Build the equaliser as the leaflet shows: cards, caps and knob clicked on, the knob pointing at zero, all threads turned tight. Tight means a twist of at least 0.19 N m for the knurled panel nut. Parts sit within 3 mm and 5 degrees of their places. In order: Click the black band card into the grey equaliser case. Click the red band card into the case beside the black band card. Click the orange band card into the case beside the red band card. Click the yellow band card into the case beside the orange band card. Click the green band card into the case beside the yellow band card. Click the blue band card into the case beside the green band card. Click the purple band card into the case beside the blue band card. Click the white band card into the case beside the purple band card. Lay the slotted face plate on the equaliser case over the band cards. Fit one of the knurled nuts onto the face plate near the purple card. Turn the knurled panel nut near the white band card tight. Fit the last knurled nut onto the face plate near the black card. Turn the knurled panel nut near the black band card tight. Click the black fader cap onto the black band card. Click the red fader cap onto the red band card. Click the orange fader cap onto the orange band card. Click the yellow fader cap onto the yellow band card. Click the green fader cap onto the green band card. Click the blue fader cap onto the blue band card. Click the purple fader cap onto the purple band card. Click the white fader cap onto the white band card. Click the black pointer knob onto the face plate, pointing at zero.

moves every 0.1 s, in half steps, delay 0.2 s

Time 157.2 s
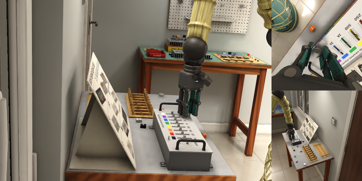C515 R555610578500600500418500443031e580441617

R500500500500408500500
R500500500501430502500
R501498497500454500500
R502498499500480500500
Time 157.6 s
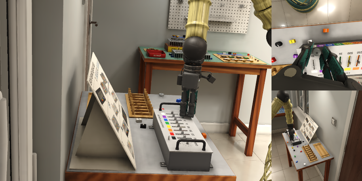C515 R555610578500600500477500403031e571445631

hold
hold
R502500499500502500469
hold
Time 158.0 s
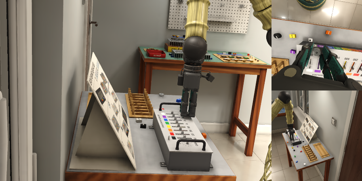C515 R555610578500600500491500400031e569447636

hold
hold
R504500500500524500500
R504500500500568500500
